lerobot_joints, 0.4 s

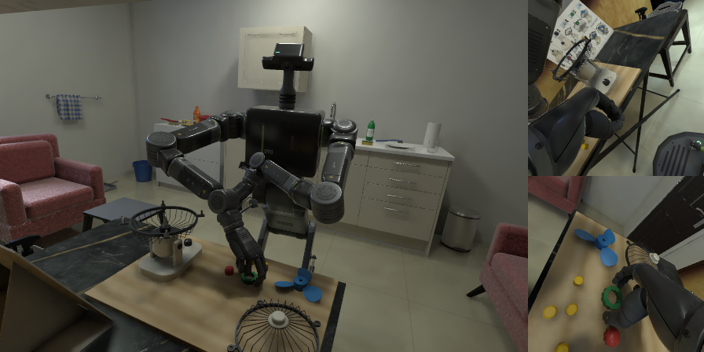R joints 81 25 -106 96 62 -35 22, 448 28 780, 0 0 -100, 46 89 0, 58, tips 15 10 124, 24 83 125, 6 83 125, -10 40 66, -22 39 60. L joints 63 1 -98 127 23 -98 82, 231 -120 837, 0 0 -100, -81 59 0, 0, tips 15 -42 124, 24 -50 125, 7 -51 125, -10 -42 60, -22 -40 55. Torso joints 272. Base. Camera 1086 239 1267, -92 -27 -28, -30 95 6
{"right_j1.pos": 80.8, "right_j2.pos": 24.6, "right_j3.pos": -105.7, "right_j4.pos": 96.3, "right_j5.pos": 62.2, "right_j6.pos": -35.4, "right_j7.pos": 21.7, "right_grip.pos": 60, "right_thumb_x.pos": 15.1, "right_thumb_y.pos": 10.5, "right_thumb_z.pos": 124.3, "right_index_x.pos": 23.9, "right_index_y.pos": 83.1, "right_index_z.pos": 125.2, "right_middle_x.pos": 6.3, "right_middle_y.pos": 83.3, "right_middle_z.pos": 125.1, "right_ring_x.pos": -10.0, "right_ring_y.pos": 39.8, "right_ring_z.pos": 66.1, "right_little_x.pos": -21.6, "right_little_y.pos": 38.7, "right_little_z.pos": 59.7, "left_j1.pos": 63.0, "left_j2.pos": 1.4, "left_j3.pos": -98.0, "left_j4.pos": 126.6, "left_j5.pos": 22.7, "left_j6.pos": -97.9, "left_j7.pos": 82.0, "left_grip.pos": 0, "left_thumb_x.pos": 15.2, "left_thumb_y.pos": -41.7, "left_thumb_z.pos": 123.7, "left_index_x.pos": 23.8, "left_index_y.pos": -50.3, "left_index_z.pos": 125.1, "left_middle_x.pos": 6.6, "left_middle_y.pos": -50.9, "left_middle_z.pos": 125.0, "left_ring_x.pos": -9.8, "left_ring_y.pos": -41.5, "left_ring_z.pos": 60.1, "left_little_x.pos": -21.6, "left_little_y.pos": -40.4, "left_little_z.pos": 55.1, "t1.pos": 272.1, "forward.pos": 0.0, "left.pos": 0.0, "turn_left.pos": 0.0}

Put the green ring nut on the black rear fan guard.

{"right_j1.pos": 80.9, "right_j2.pos": 24.6, "right_j3.pos": -105.7, "right_j4.pos": 96.2, "right_j5.pos": 62.4, "right_j6.pos": -35.3, "right_j7.pos": 21.5, "right_grip.pos": 43, "right_thumb_x.pos": 15.2, "right_thumb_y.pos": 19.0, "right_thumb_z.pos": 124.3, "right_index_x.pos": 23.9, "right_index_y.pos": 74.0, "right_index_z.pos": 125.2, "right_middle_x.pos": 6.2, "right_middle_y.pos": 74.3, "right_middle_z.pos": 125.1, "right_ring_x.pos": -10.1, "right_ring_y.pos": 39.8, "right_ring_z.pos": 66.0, "right_little_x.pos": -21.4, "right_little_y.pos": 38.6, "right_little_z.pos": 59.7, "left_j1.pos": 63.0, "left_j2.pos": 1.4, "left_j3.pos": -98.0, "left_j4.pos": 126.6, "left_j5.pos": 22.7, "left_j6.pos": -97.9, "left_j7.pos": 82.0, "left_grip.pos": 0, "left_thumb_x.pos": 15.7, "left_thumb_y.pos": -44.8, "left_thumb_z.pos": 122.7, "left_index_x.pos": 23.0, "left_index_y.pos": -47.3, "left_index_z.pos": 124.0, "left_middle_x.pos": 6.3, "left_middle_y.pos": -49.2, "left_middle_z.pos": 123.7, "left_ring_x.pos": -9.9, "left_ring_y.pos": -41.7, "left_ring_z.pos": 60.0, "left_little_x.pos": -21.0, "left_little_y.pos": -40.1, "left_little_z.pos": 54.5, "t1.pos": 272.1, "forward.pos": 0.0, "left.pos": -0.1, "turn_left.pos": 0.0}
